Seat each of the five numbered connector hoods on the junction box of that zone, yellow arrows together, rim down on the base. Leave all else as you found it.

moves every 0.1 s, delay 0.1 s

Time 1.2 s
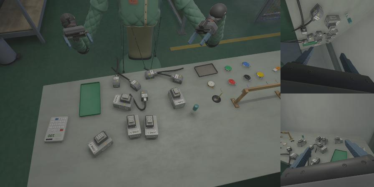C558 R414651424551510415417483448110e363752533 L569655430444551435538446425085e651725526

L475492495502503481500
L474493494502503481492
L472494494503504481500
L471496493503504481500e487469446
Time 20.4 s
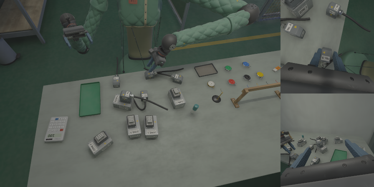C558 R414651424551510415417483448110e363752534 L509691420451587488475500597032e651633474

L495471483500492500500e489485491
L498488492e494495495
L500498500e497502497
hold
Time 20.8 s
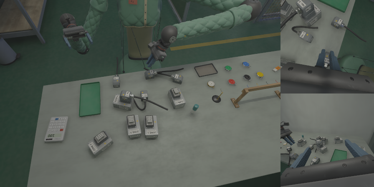C558 R414652424551510415417483448110e363752533 L507682414453587484467500594000e649629472

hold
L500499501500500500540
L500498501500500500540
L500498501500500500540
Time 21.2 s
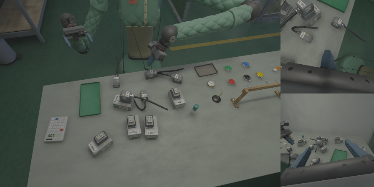C558 R414651424551510415417483448110e363752533 L507682414453587484467500594000e649629472

L500499501500500500540
L500499501500500500536
hold
hold
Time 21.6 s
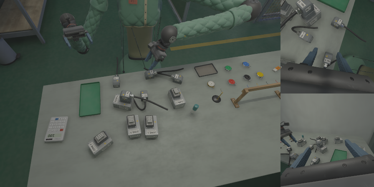C558 R414651424551510415417483448110e363752533 L507682414453587484467500594068e649629472

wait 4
L501498502
hold
hold
L500501502500500500488
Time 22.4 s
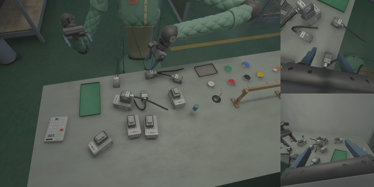C558 R414651424551510415417483448110e363752533 L507681414453587484467500594068e649629472

L501508505500502500500
L503517509499504500500
L504530514499506500500
L505541516500507500500e505521503
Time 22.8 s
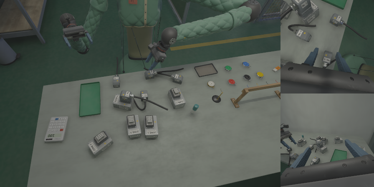C558 R414651424551510415417483448110e363752533 L508689418452587486472500596056e650634473

L504545512500505500500e502522501
L502544507e500521498
L500537504500501500500e497520497
L500527502e497515497
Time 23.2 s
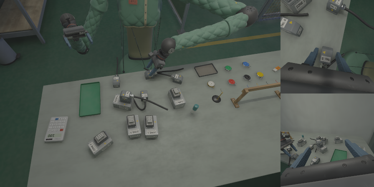C558 R414651424551510415417483448110e363752533 L509707421451587488477500597056e651642474

L500520502e497511497
L500513501500500500460
L500506500500500500460
L500502500500500500460
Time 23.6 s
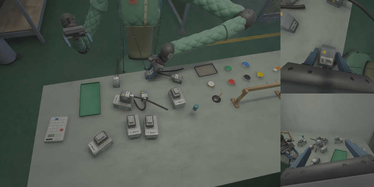C558 R414651424551510415417483448110e363752534 L509714421451587489477500597043e651645474

L500499501500500500460
L501499501500500500490
L501499501500500500490
L500499501500500500490
L500499501
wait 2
L500492501
L500484501
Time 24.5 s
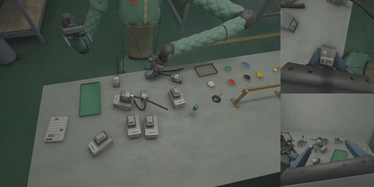C558 R414651424551510415417483448110e363752534 L509714421451587489477500597042e651645474

L500474501
L500465501
L500454501e500479500
L499448499500499500500e499477499
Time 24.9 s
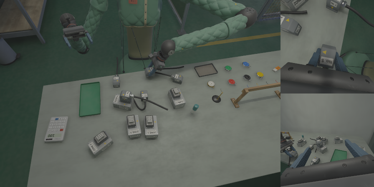C558 R414651424551510415417483448110e363752534 L509702421451586488477500597042e652639474

L497446490500494500500e494477495
L494451479500490499500e489477490
L490463469500485500500e482482484
L488477463500482500500e479488481
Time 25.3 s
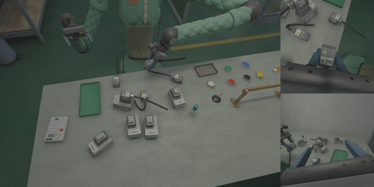C558 R414652424551510415417483448110e363752533 L507682415453587484467500595042e648629472

L488487460500480500500e476489479
L489495459499480500500e473493478
L489497460499480500500e472494478
L489498460499480500500
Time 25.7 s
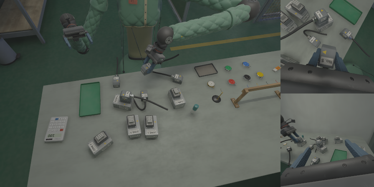C558 R414652424551510415417483448110e363752533 L502678398459587471442500582042e638624463

L489498460499480500500
L489499460499480500500
L489499460500480500500e466495478
L489499459500480500500
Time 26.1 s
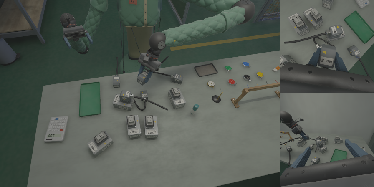C558 R414652424551510415416483448110e363752533 L497678380469587461421500562042e626622455

L489498460499480499500
L490499461499480499500
L490498460499480500500e460498480
L491499461500480500500
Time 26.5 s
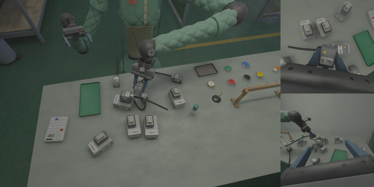C558 R414652424551510415416483448110e363752533 L492678363482587454407500536042e611620447

L491498463500480500500
L491499465499482500500
L492499469499484500500
L494499474499487500500e463503487
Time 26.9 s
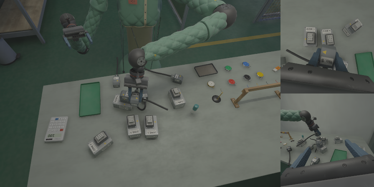C558 R414652424551510415416483448110e363752533 L488678347495587450400500510042e596620441

L496500482499491500500
L499500489500494500500
L500499495500496500500
hold
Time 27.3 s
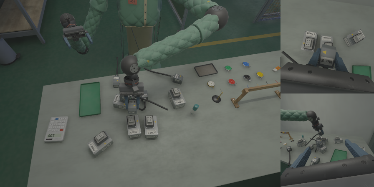C558 R414652424551510415416483448110e363752533 L486679339502587450400500497042e589620439

hold
hold
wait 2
L502498501
hold
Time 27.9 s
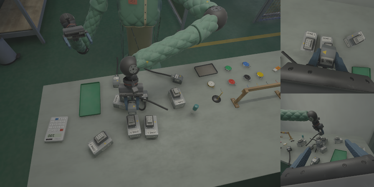C558 R414652424551510415416483448110e363752533 L486678339502586450400500496042e589620439

L502498501
hold
hold
L500499496500498500500
L498502490500494500500
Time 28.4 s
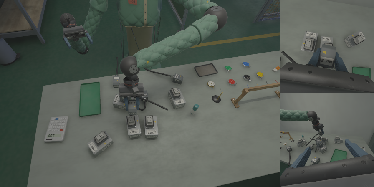C558 R414651424551510415417483448110e363752533 L486679338503586450400500495042e588620438

L496510485500491500500
L495518483500490500500
L497520488500493500500e475515493
L499516496e486512496
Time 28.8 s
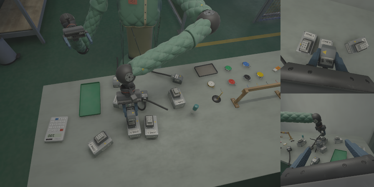C558 R414652424551510415416483448110e363752533 L484686331509587451401500483042e579624436

L502512501e492511497
L502509502
L501507502
L500507501
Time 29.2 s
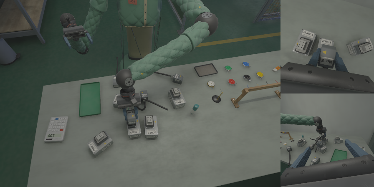C558 R414651424551510415416483448110e363752533 L484691331509587451401500483042e579626435

L500506501
L501506501
L502507501
L502508501
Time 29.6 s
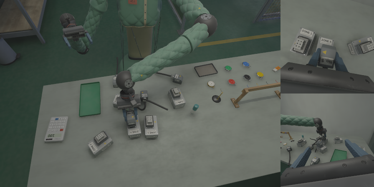C558 R414651424551510415417483448110e363752533 L484693331508587451401500483042e579628435

L502511501
L502513501
L502513501
L502515501
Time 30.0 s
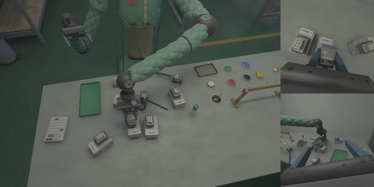C558 R414651424551510415417483448110e363752533 L484694332508586450401500483042e579629435

L502515501
hold
hold
L502507501e492503498
L502500501501499499513
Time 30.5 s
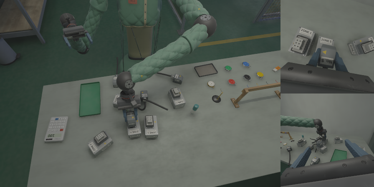C558 R414652424551510415417483448110e363752533 L484695331508586450401500483042e579629435

L502498501
hold
L501496502499500500500
L501494503
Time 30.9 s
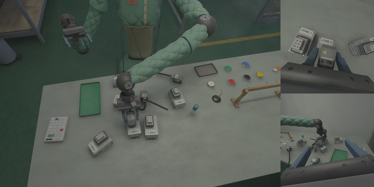C558 R414652424551510415417483448110e363752533 L484695331509587451402501482055e579628435

L501487502
L501478501
L501475500
L501476500
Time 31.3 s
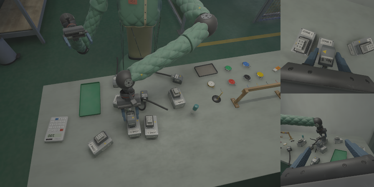C558 R414651424551510415417483448110e363752533 L484689331509586451402500482055e579625436

L501485501
L501492501
L501496501
hold
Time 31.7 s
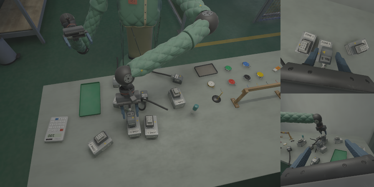C558 R414651424551510415417483448110e363752533 L484684331509586451402500482055e579624436

L501498502500500500460
L501498501500500500460e493501499
L501498501500500500460
L501498501500500500464
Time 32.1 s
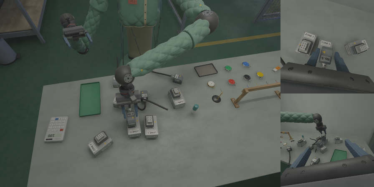C558 R414651424551510415417483448110e363752533 L484684331509587451402500482025e579622436

hold
hold
L501499501
L501503501
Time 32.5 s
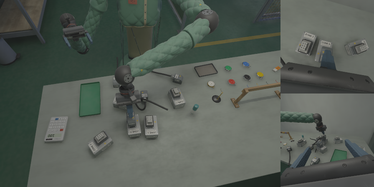C558 R414652424551510415417483448110e363752533 L484684331509587451402501482000e579622436

L501508502
L501510502
L501509501
L501511500
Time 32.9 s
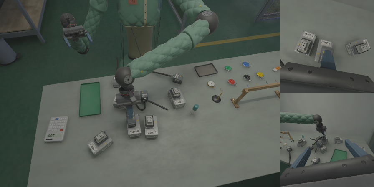C558 R414651424551510415417483448110e363752533 L484686332509586451402500482000e579624436

L501514499
L502516498
L502517498
hold
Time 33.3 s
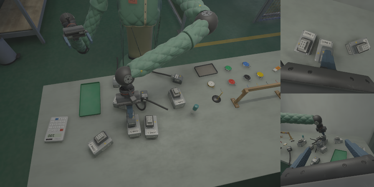C558 R414651424551510415417483448110e364752533 L484686332509586450402500482000e579625435

hold
hold
L502511498
L502505498
L502499498
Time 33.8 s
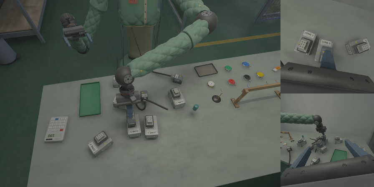C558 R414652424551510415416483448110e364752533 L484686332509586451402501482000e579625435

L501494501e496498500
L500493507
L500492512
L500495511
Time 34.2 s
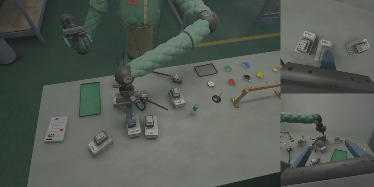C558 R414652424551510415417483448110e363752533 L483685333509587451402501482000e580623436

L501500506
L501505502
L501507501
L500507502
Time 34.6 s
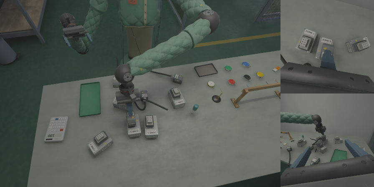C558 R414651424551510415417483448110e363752533 L483686335509586451402501482000e581624436

L501510502
L501512501
L501515502
L501517502
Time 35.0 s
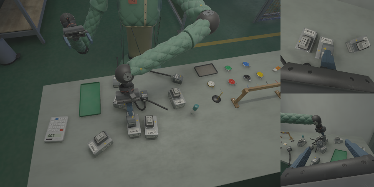C558 R414651424551510415417483448110e363752533 L483687335509586450402500482000e581624436

L501517501
L501515501
hold
hold
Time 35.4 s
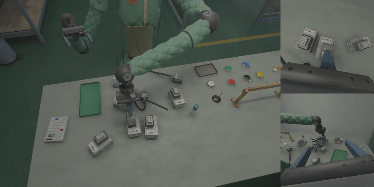C558 R414651424551510415417483448110e363752533 L483687336509586449402500482000e581625436

R509498500502499502500 L501507501e493503498
R519498501505499504500 L503497501
R532498502508498507500 L510483501501499500500
R543497504511496510500 L520469503501498501500
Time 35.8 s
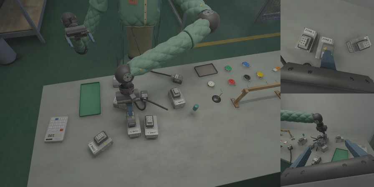C558 R421652424552518417418482445110e360748527 L484686335510586451402501482000e582623436

R551496506513495512500e488466447 L535464505501496501500e521487507
R555496507514494512491e495464440 L547472505501494501500e527489509
R556498505514493512500e503463437 L553482504501494500500e530495509
R555498504515493512483e512462435 L555489504501494500500e531500510
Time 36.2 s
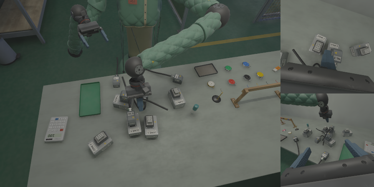C558 R443651425553543427426480435101e358733502 L502674337512587452403500475000e595617441

R555498504515492512500e523464436 L555494504501493500500e531502511
R555498504515492511492e531467438 L556494504501493500500e530503511
R557499505515492511500e539469442 L556494504501493500500e529503513
R558500504515492511491e533462446 L557495504500493500500e529504513
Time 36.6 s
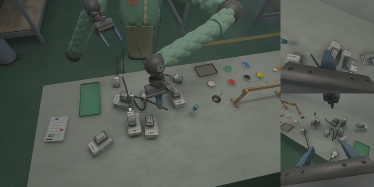C558 R466652426551566444437484424085e370718475 L525672338517588455406500466000e611616447

R558500503514492512500e516447452 L556495504500493500500e527504514
R556502501513493512492e506437457 L557496505501493500500e527505514
R554504500512493511500e506434462 L555494505501493500500e525505513
R554506498512494511500e512434465 L555495504500493500500e523506515
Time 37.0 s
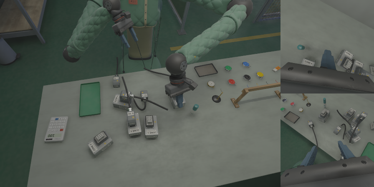C558 R490653427542583463448489415068e376692456 L549671339521588457410500456000e625615455

R554507496511495511500e518433466 L555495504500493500500e523504514
R555509495510495511500e525432469 L556495504500493500500e521504513
R552511493509496512500e529434474 L555494504500493499500e519505514
R551513491508497512500e537436476 L555494504500493499500e518506513
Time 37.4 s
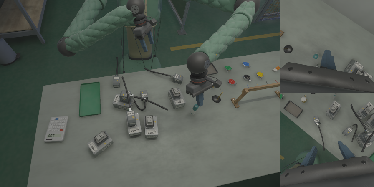C558 R513658424528594479455493411068e386662442 L573669340525588460415500447000e637616464

R550515489507498512500e548452479 L555495504500493499500e517506513
R548516488506498512500e552462483 L553496504500493500500e516506513
R548519487505498510500e556474486 L553495504500493500500e515507512
R547522487503498508500 L554494505500494499500e514506512
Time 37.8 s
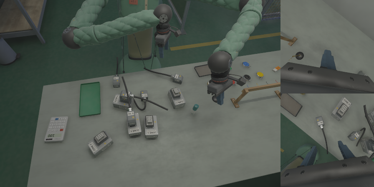C558 R534665419510599488458494409068e407642434 L597668342529588462421500439000e646617472

R545529489502498503500 L554494505499494499500e513506511
R540533491501497497500 L553494504499493499500e511506510
R529537493498497489500 L554493504499493499500e510506509
R516536496496497483500 L554494504499493499500e508505507
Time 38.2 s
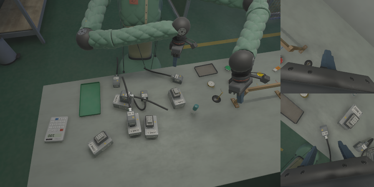C558 R551679415512599490462495408068e421649433 L620667343533588465427500432000e653618479

R507534498495498480500 L553493504499493499500
R504529500495498480500 L549493504499494499500
R503524500495498483500 L543496504499495499500
R503519501496498486500 L534497503500496499500e500504500
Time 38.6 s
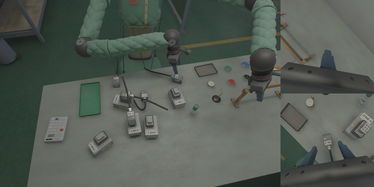C558 R554692414537592485464499407068e411666436 L641665345537587467433500426000e658619485

R502513501497499490500 L524497502500497499500e497502496
R500509500498500493500 L516496502499497500500e496501494
R500503501499500496500 L507497502e495502492
Le495504493
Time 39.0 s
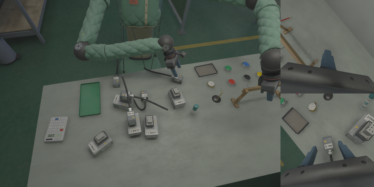C558 R555697414546587482464500407068e406674439 L649665345538587468436500423000e660618486

R499498501 L499498502500500499500
hold
hold
hold
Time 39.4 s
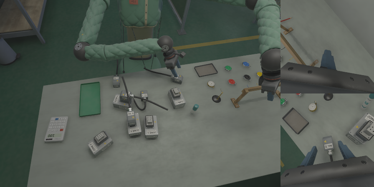C558 R555697414547587482465500407068e406674439 L649665345539586468436500423000e660619486

L499498501
R499498502 L498498501
R499497502 L496497501
hold
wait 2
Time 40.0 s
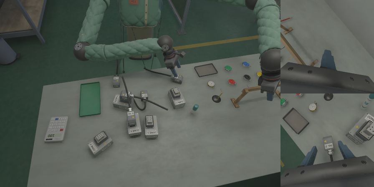C558 R555696414547587482465500406068e406674439 L648664345539586468436500423000e659619486

R503506499
R508514497
R510522496
R509527496
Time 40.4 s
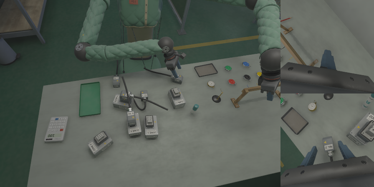C558 R557701413547587482465500406068e409676439 L648664345539586468436500423000e659619486

R505528499
R501523500
R499516501
R499510501500500500460
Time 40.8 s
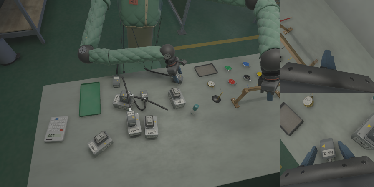C558 R559712412547587483465500406068e410682441 L648665345539586468436500423000e659619486

R499504501500500500460
R499501501500500500460
R499499501499500500460
R499499501500500500490
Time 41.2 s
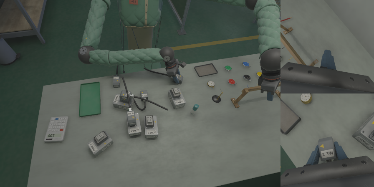C558 R559714412547587482465500406042e410683441 L648665345539586468436500423000e659619486

R499499501500500500490
R499499501500500500490
hold
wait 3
R499493501
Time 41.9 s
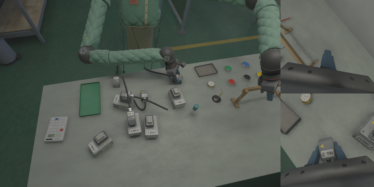C558 R559714412547587482465500406042e410683441 L648665345539586468436500423000e659619486

R499485501
R500474501
R499465501
R499456501
